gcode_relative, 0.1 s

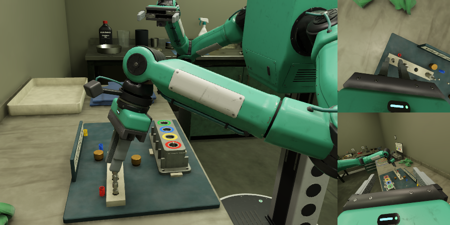R 496 -91 362, 32 94 -13, 95 -32 1, 110. L 643 410 108, 33 10 -94, 26 -96 -1, 25. Camera 624 942 424, -16 -92 -36, -99 16 3

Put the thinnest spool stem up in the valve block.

T2 G91 G1 X0.4 Y0.6 Z-0.6
